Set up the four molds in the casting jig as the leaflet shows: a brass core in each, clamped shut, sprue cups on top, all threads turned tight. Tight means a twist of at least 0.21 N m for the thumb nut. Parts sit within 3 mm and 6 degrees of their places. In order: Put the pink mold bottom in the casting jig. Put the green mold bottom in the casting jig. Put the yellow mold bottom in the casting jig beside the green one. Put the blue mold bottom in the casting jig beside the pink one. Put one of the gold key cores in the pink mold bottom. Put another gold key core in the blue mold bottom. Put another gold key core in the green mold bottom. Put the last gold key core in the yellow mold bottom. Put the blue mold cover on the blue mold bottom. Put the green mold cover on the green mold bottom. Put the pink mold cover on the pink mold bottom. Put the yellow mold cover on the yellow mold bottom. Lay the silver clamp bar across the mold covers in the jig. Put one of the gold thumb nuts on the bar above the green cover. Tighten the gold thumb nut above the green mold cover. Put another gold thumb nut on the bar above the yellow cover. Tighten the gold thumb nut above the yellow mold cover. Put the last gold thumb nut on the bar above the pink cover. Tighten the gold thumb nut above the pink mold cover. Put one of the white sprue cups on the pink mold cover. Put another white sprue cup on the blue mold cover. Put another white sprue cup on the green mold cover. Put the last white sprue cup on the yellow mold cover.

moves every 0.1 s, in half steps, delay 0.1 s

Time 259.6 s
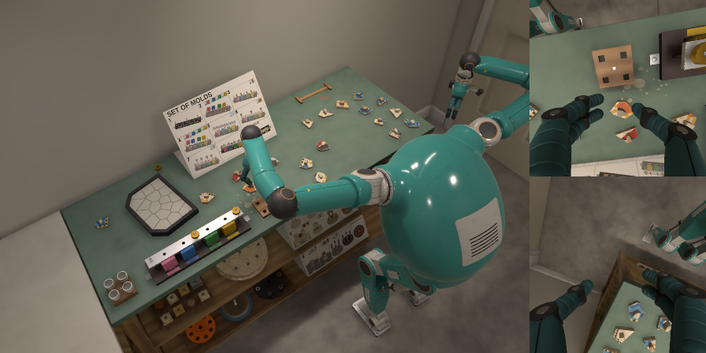C549 R673806592500600500450500414067t500457645i512542647m488542647e740761560 L469805510500600500407500464038t500528645i512473647m488472646e493748439

B495535474
B495535474
B495535473
B495534474
B496532476
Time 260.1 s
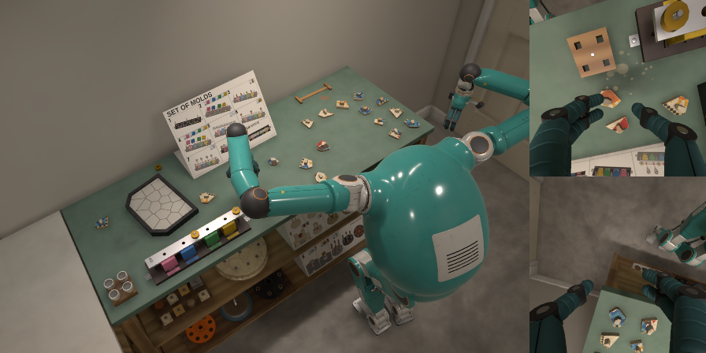C549 R668806574500600500441500419067t500457645i512542647m488542647e731761536 L457805514500600500404500474038t500528645i512473647m488472646e473748441

B496529478
B496525481
B496522483
B497517487
B498511492
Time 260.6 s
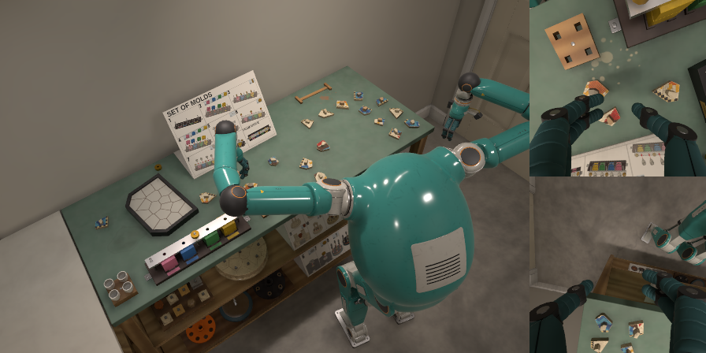C549 R664806562500600500436500423067t500457645i512542647m488542647e724761520 L449805517500600500402500481038t500528645i512473647m488472646e460748443

L502500502 B499506496
B500503498
B498505496
B495511491
B493517486
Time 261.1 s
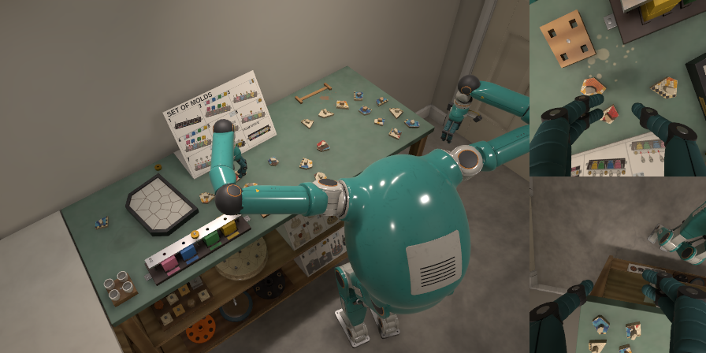C549 R663806559500600500434500425067t500457645i512542647m488542647e722761515 L447805519500600500402500483038t500528645i512473647m488472646e456748444

B491522482
B490527479
B488531476
B487533474
B487534473
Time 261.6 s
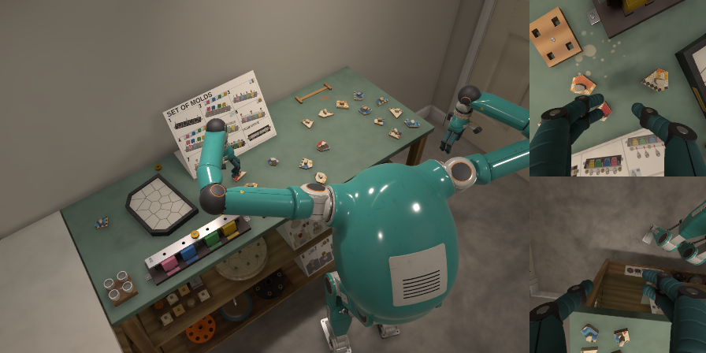C549 R658806543500600500428500431067t500457645i512542647m488542647e713761494 L439805520500600500400500491038t500528645i512473647m488472646e442748445

B486535472
B486535472
B487534473
B488531475
B489528478
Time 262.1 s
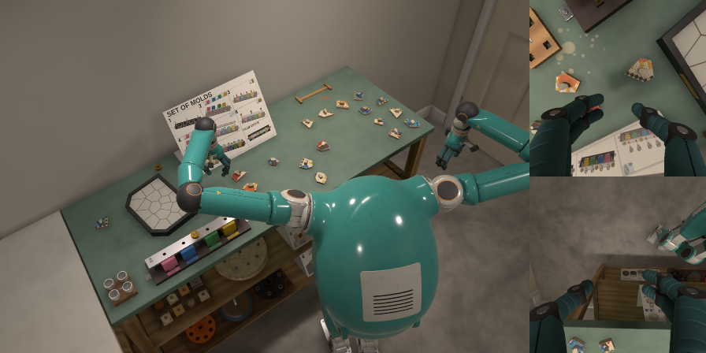C549 R650806523500600500421500439067t500457645i512542647m488542647e700761468 L430806523500600500400500501038t500528645i512473647m488472646e426748449

B491524481
B493519485
B494514488
B496508493
hold
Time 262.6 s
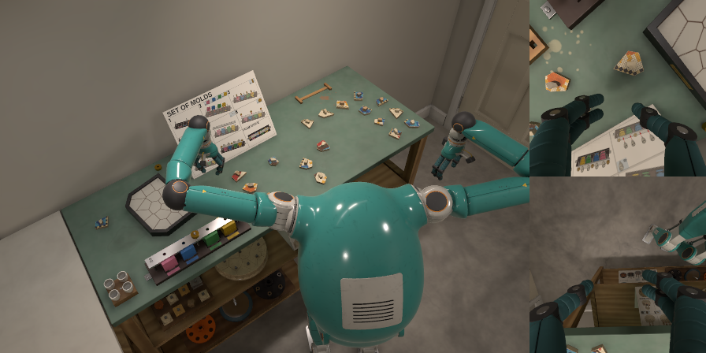C549 R645806513500600500418500443067t500457645i512542647m488542647e692761456 L426806525500600500400500507038t500528645i512473647m488472646e417748451

B498504497
B494510492
B489516486
B486522481
B483527477
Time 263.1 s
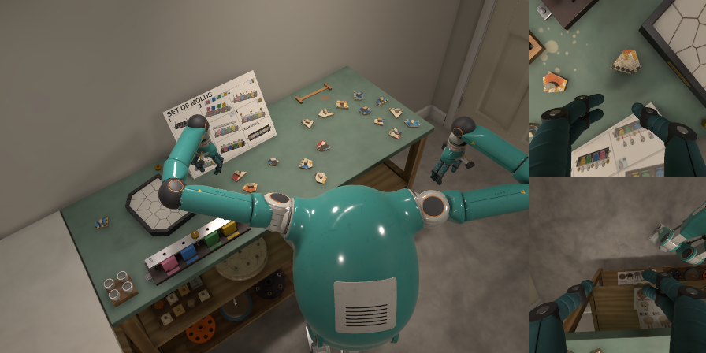C549 R642806505500600500416500446067t500457645i512542647m488542647e687761446 L424805526500600500401500511038t500528645i512473647m488472646e412748452

B481531474
B479534471
B478535470
B478534470
B479534471
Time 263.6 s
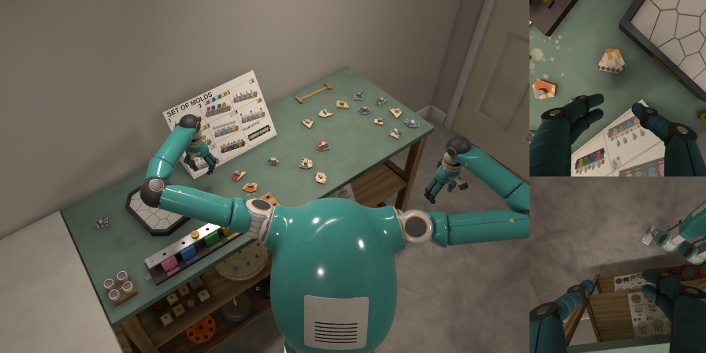C549 R631806482500600500410500456067t500457645i512542647m488542647e670761419 L416805527500600500402500522038t500528645i512473647m488472646e397748455

B480532472
B482529475
B484525478
B487520483
B491514487
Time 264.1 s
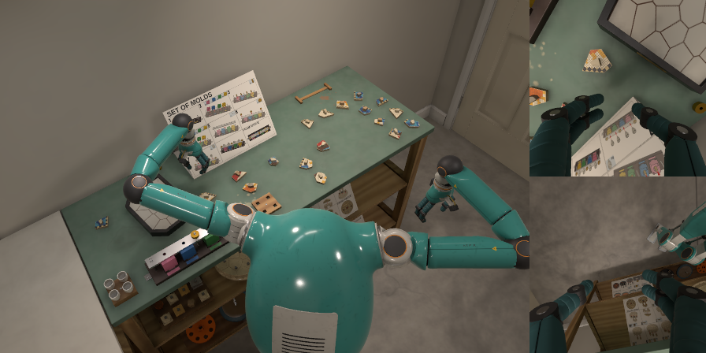C549 R621806465500600500407500464067t500457645i512542647m488542647e653761398 L411805529500600500405500530038t500528645i512473647m488472646e385748459

B495508493
hold
hold
hold
hold
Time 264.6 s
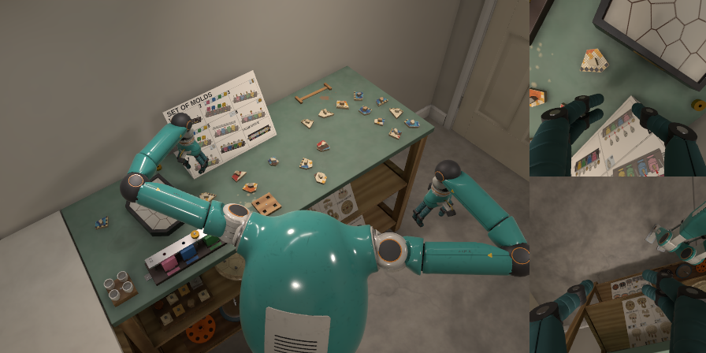C549 R620806463500600500406500465067t500457645i512542647m488542647e651761396 L410805529500600500405500532038t500528645i512473647m488472646e383748460

hold
L509494482t500501500i500499500
L520484459
L531474439500494500500
L533470428500488500500
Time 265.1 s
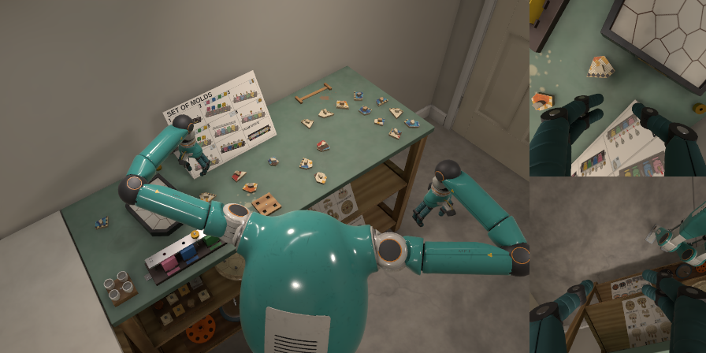C549 R619806463500600500406500465067t500457645i512542647m488542647e651761396 L414802521500600500405500530039t500529645i512472647m488472646e383745453

L519470443500488500500
L498474470498490498500
L469480508498490498500
L441482540500486498500
L423484562500482500500
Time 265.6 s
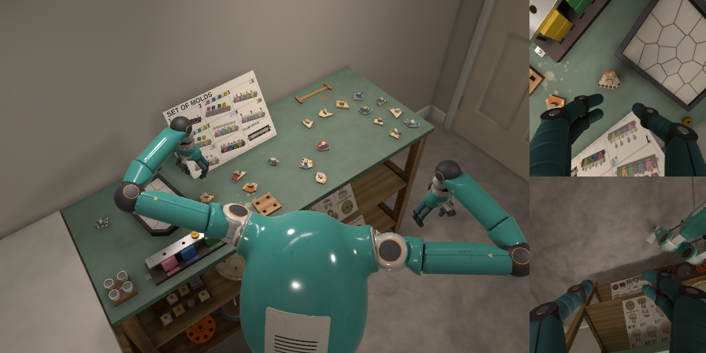C549 R619806462500600500406500465067t500457645i512542647m488542647e651761395 L410795518500600500402500519040t500529645i512472647m488472646e383742448

L412482572500480500500e496522554
L409480575500480500500
L408480573500480502500
L408480573501480504500
L410482573501482504500
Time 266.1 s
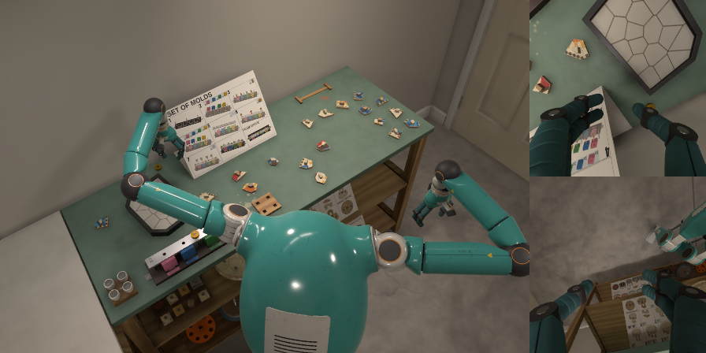C549 R619806462500600500406500465067t500457645i512542647m488542647e651761395 L385790538501600500400501499040t500529645i512472647m488472646e384749465

L419484567500484502500
L430486559500484502500
L439492551500486502500
L448510545500488502500
L462534534501486504500
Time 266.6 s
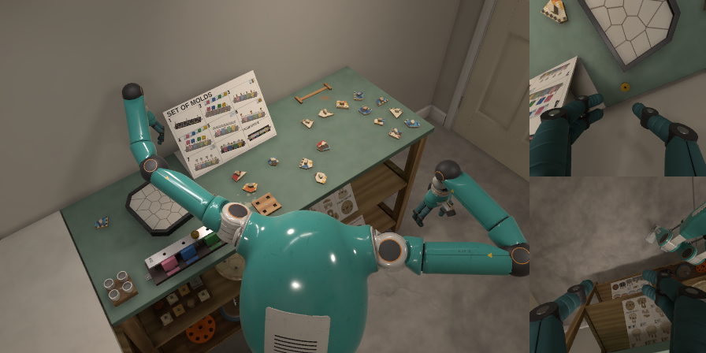C549 R619806462500600500406500465067t500457645i512542647m488542647e651761395 L366788553502600500401502485040t500529645i512472647m488472646e394757490

L479566518501484504500
L489594508501484504500
L496604503500482502500
L500598502502484500500
L500576502502492500500
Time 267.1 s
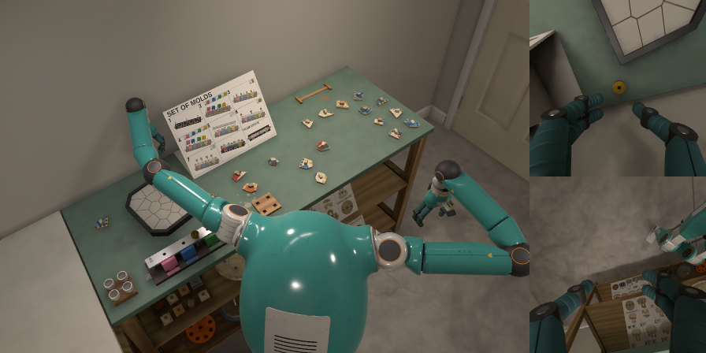C549 R619806462500600500406500465067t500457645i512542647m488542647e651761395 L364812555500600500405500470040t500529645i512472647m488472646e390765486

L500548500
L502522500
L500506500500500500500
Le502492502
hold
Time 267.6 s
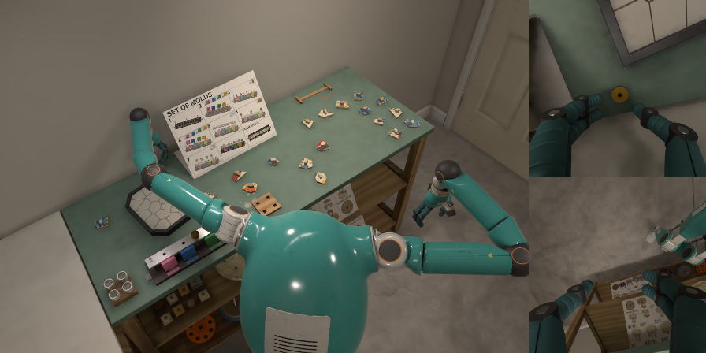C549 R619806462500600500406500465067t500457645i512542647m488542647e651761395 L364819555500600500405500469040t500529645i512472647m488472646e389766485

L500498500
hold
L500502498
L499512496
L497524495
L496534493
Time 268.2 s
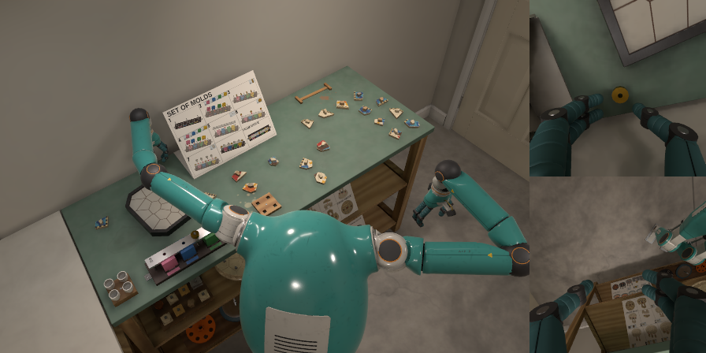C549 R619806462500600500406500465067t500457645i512542647m488542647e651761395 L364821555500600500405500469040t500529645i512472647m488472646e388766484

L498536492
L497532496
L500522500
L500512500
hold
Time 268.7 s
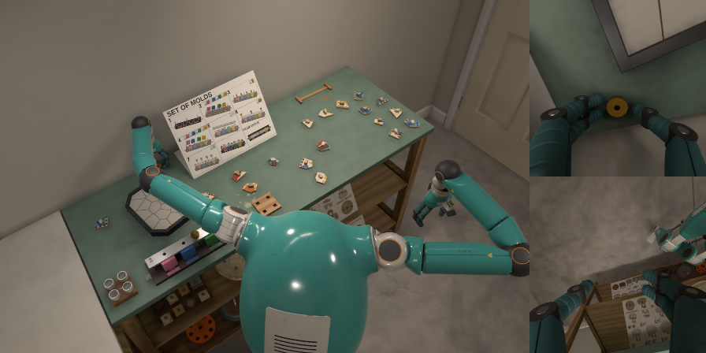C549 R619806462500600500406500465067t500457645i512542647m488542647e651761395 L363829554500600500405500469040t500529645i512472647m488472646e387768483

L500500500
hold
Lt500494500i500507500m500506500
Lt500488500i500512500m500511500
Li500512500m500511500
Lt500488500i500512500m500511500
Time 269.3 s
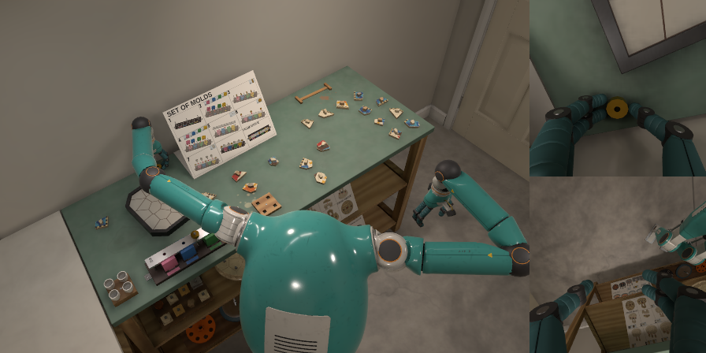C549 R619806462500600500406500465067t500457645i512542647m488542647e651761395 L363829554500600500405500469023t500520646i512481647m488480647e387768483

Lt500499499i500501499m500500499
Lt500494497i500504498m500504498
Lt500488494i500508496m500508496
Lt500486494i500510496m500510496
Lt500485495i500512496m500512497
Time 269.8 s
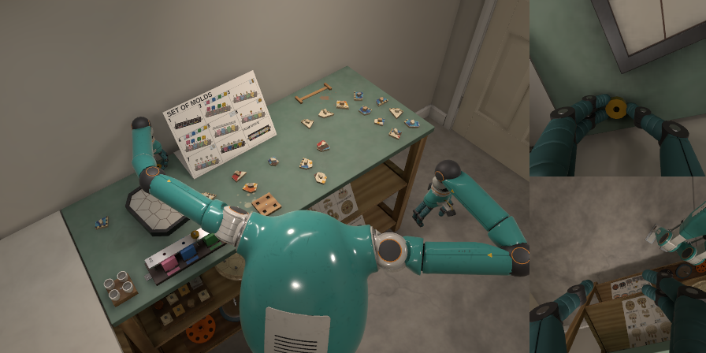C549 R619806462500600500406500465067t500457645i512542647m488542647e651761395 L363829554500600500405500469020t500519645i512482646m488481646e387768483

Lt500486495m500512497
hold
hold
L500478500
L500452500
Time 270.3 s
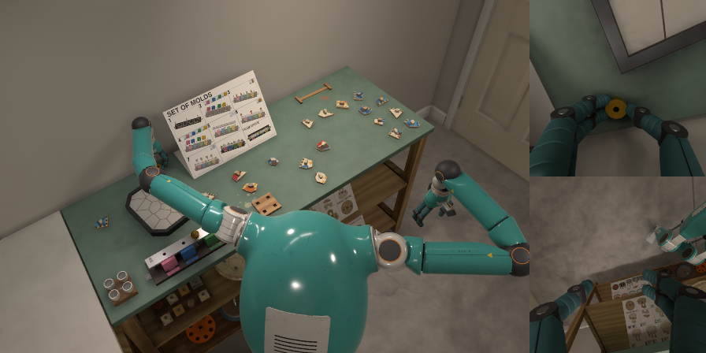C549 R619806463500600500406500465067t500457645i512542647m488542647e651761395 L363827554500600500405500469019t500518645i512482646m488481647e387767483

L500424500500502500500
L502402500500504500500
L500390498500504500500
L500386498500506500500
L502388500500506500500
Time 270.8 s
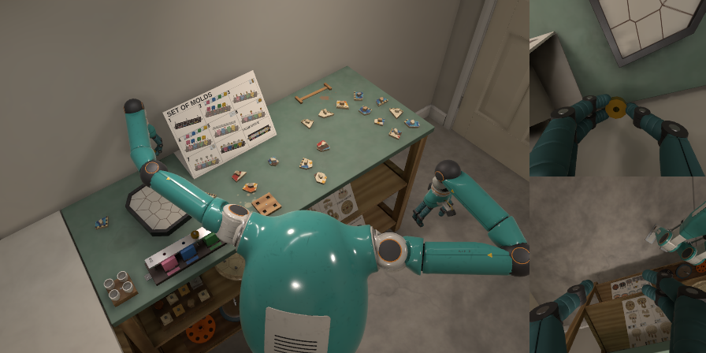C549 R619806462500600500406500465067t500457645i512542647m488542647e651761396 L363801554500600500404500472019t500518645i512482646m488481647e391761487

L505392497498506500500
L520418490498506500500
L535446483e489474476
L546482475500504502500e464486442
L557514470500504500500
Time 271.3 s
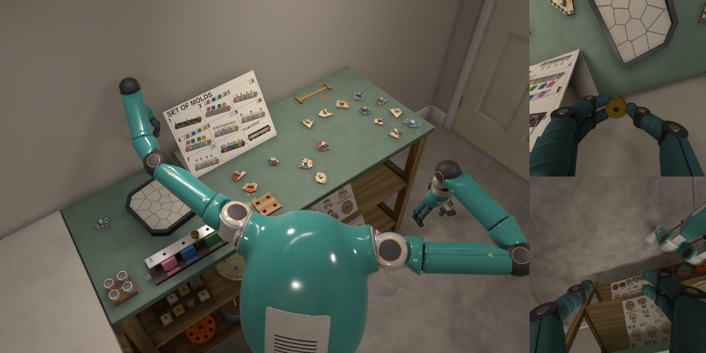C549 R619806462500600500406500465067t500457645i512542647m488542647e651761396 L370781550499600501403500477019t500518645i512482646m488481647e392753485

L569534466500504500500
L582546459500506498500
L591556454
L593560453499506496500
L593560453500506498500
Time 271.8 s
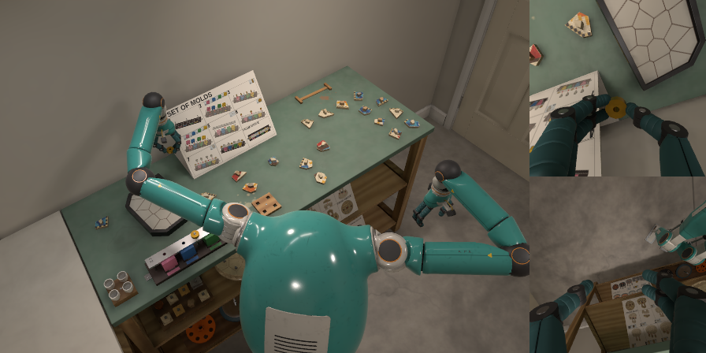C549 R619806462500600500406500465067t500457645i512542647m488542647e651761396 L392794539499600501402499482019t500518645i512482646m488481647e384750466

L589558456500506498500
L578550462
L559538470
L537524480
L517510493
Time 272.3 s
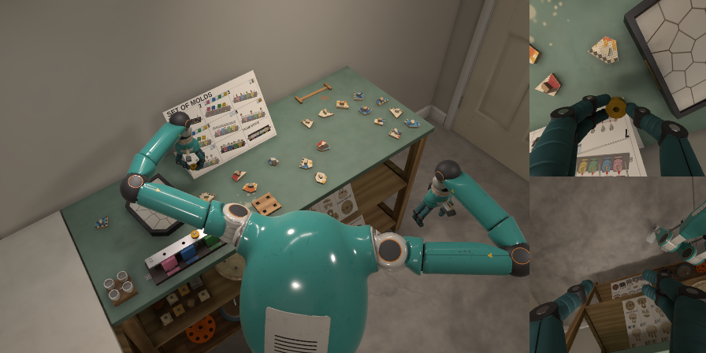C549 R619806462500600500406500465067t500457645i512542647m488542647e651761396 L410805529499600501401499484019t500518645i512482646m488481647e383748459

hold
hold
hold
B500500502
B500499508
B500499517
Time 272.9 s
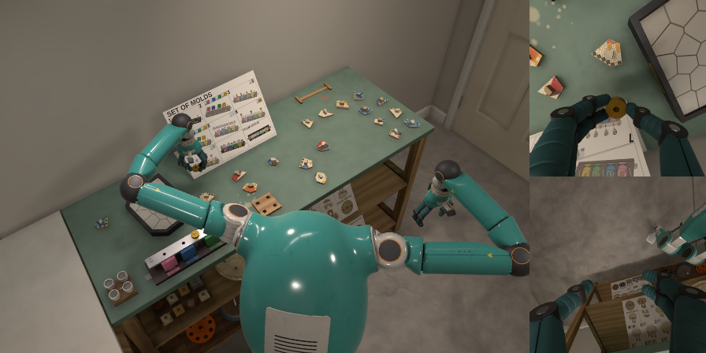C549 R619806463500600500406500465067t500457645i512542647m488542647e651761397 L410806529500600501401500484019t500518645i512482646m488481647e382748458

Lt500487495i500511496m500512495 B500499526
B500498535
B500498543
B500498551
B500498558
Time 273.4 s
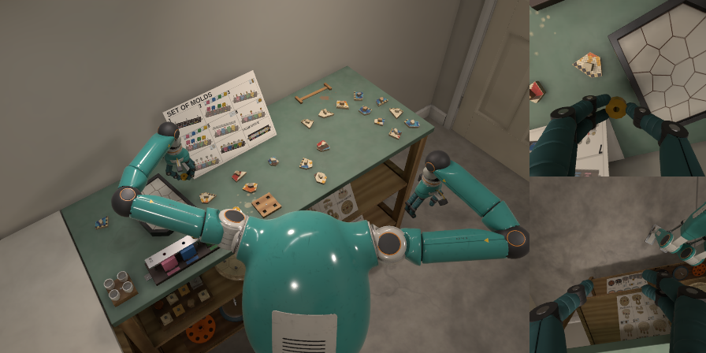C549 R612806476500600500412500453067t500457645i512542647m488542647e652761417 L396805515500600501404500471019t500518645i512482646m488482646e378748439

B500497563
B500497568
L502500500 B500497573
B500496577
B500496578
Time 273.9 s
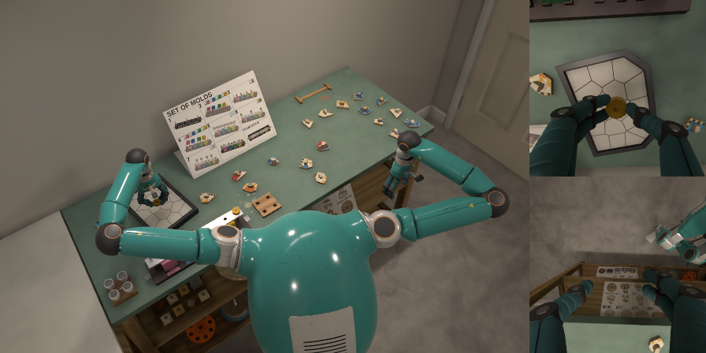C549 R593806500500600500427500432067t500457645i512542647m488542647e646761455 L374806481500600501415500447019t500518645i512482646m488482646e376748401

B500497579
B501497579
B501497576
B500497574
B499497571
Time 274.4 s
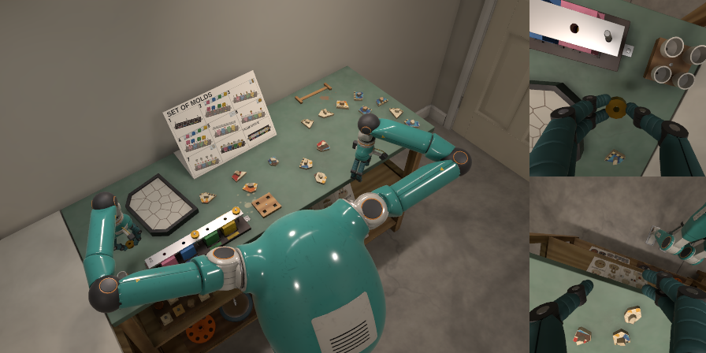C549 R563806521500600500451500413067t500457645i512542647m488542647e628761493 L361806437500600500435500424019t500518645i512482646m488482646e386748362

B500497566
B500497560
B500497555
B500498548
B500498540
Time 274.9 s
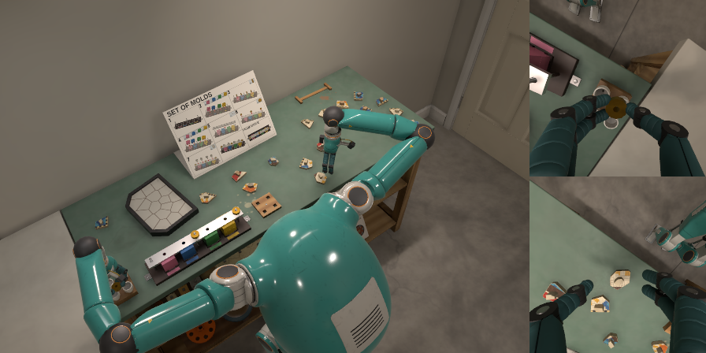C549 R537806530500600500473500404067t500457645i512542647m488542647e608761517 L360806400499600500454500411019t500518645i512483646m488482646e402748335

B500499531
B500499522
B500499513
hold
hold
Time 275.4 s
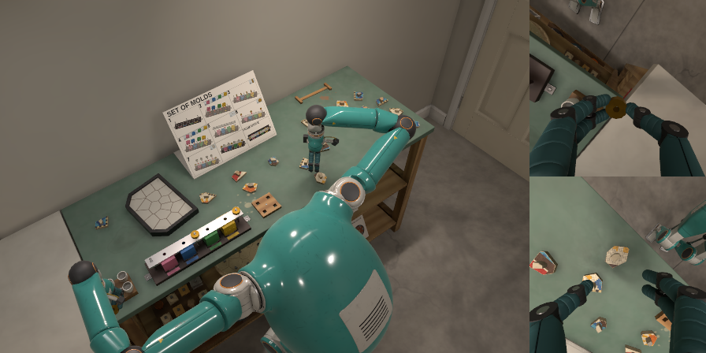C549 R526806531500600500482500402067t500457645i512542647m488542647e600761524 L362806386499600500463500407019t500518645i512483646m488482646e408748327

hold
hold
L516490507
L536476515
L556460524500502500500
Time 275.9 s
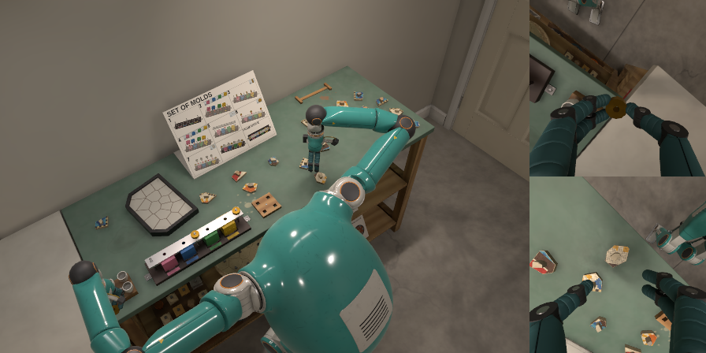C549 R526806531500600500482500402067t500457645i512542647m488542647e600761524 L365804388499600500463500407019t500518645i512483646m488482646e409748326

L572452533
L578450542500502500500
L574456553500504498500
L552474567500504498500
L526496578500504498500
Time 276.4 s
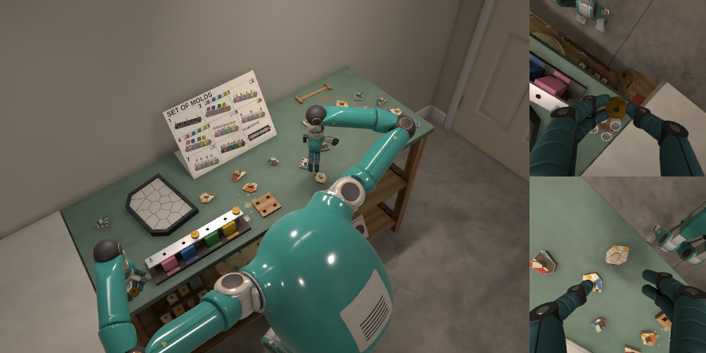C549 R527806531500600500482500402067t500457645i512542647m488542647e600761524 L384792399499600500460500408019t500518645i512483646m488482646e404749331

L502518591500504498500
L483534599500504498500e428538590
L475540599500504500500
L477538590500504500500
L481530569
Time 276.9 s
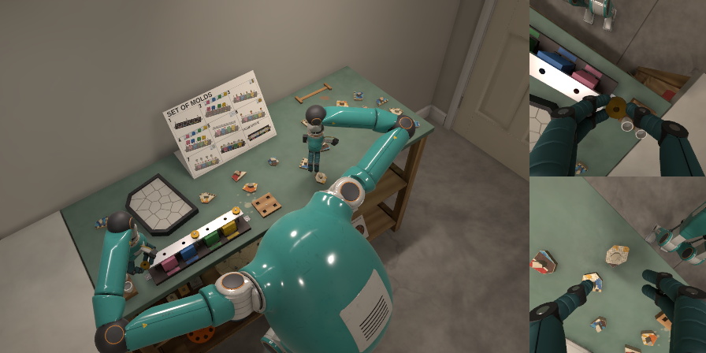C549 R526806531500600500482500402067t500457645i512542647m488542647e600761524 L382799425500600499457499410019t500518645i512483646m488482646e386759355

L487520547502502502500
L493510524
hold
hold
hold
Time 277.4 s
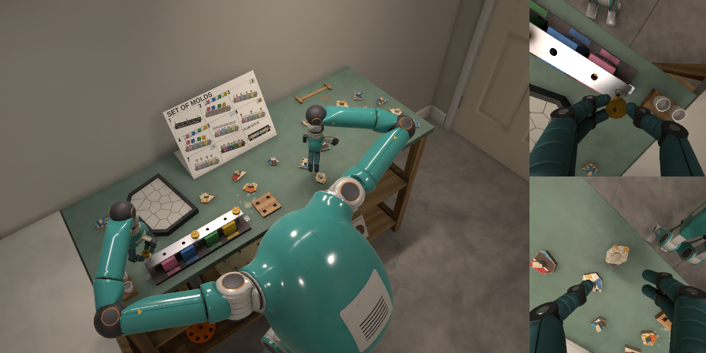C549 R526806531500600500482500402067t500457645i512542647m488542647e600761524 L380803434500600500455500410019t500518645i512483646m488482646e384761361

L502500500
L505502497
L507504495
L507506495
L505506495502500500500
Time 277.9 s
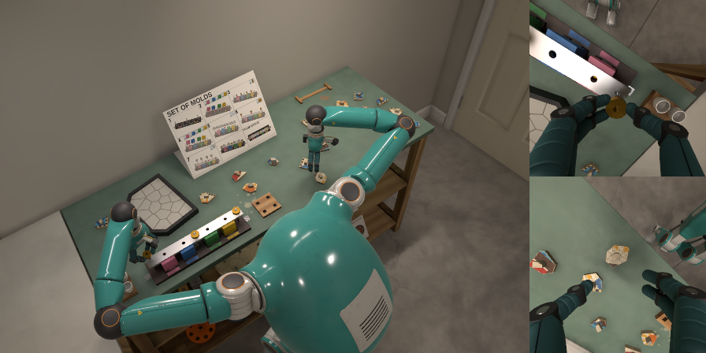C549 R526806531500600500482500402067t500457645i512542647m488542647e600761524 L381803433500600500455500410019t500518645i512483646m488482646e384761360

L507504495
L505506495
L502508498
L500510500
L500510500
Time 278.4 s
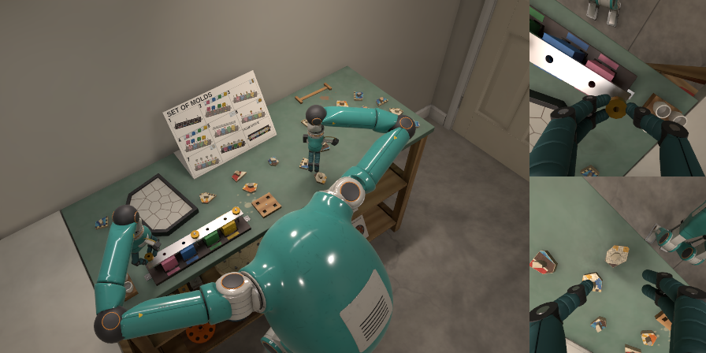C549 R526806531500600500482500402067t500457645i512542647m488542647e600761524 L382805432500600501455501410019t500518645i512483646m488482646e384762358

L500512500
L500510500
L500510500
L500510500
L500510500
